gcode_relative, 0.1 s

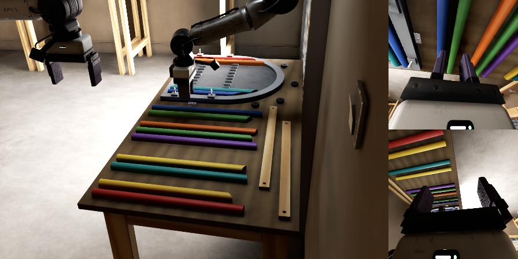R 443 74 298, 0 0 -100, 0 -100 0, 94. L 69 240 94, 0 0 -100, 100 -1 0, 31. Base. Camera 1254 589 669, -83 -23 -50, -24 97 -6

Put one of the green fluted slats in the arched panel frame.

T2 G91 G1 X1.8 Y4.7 Z-9.0
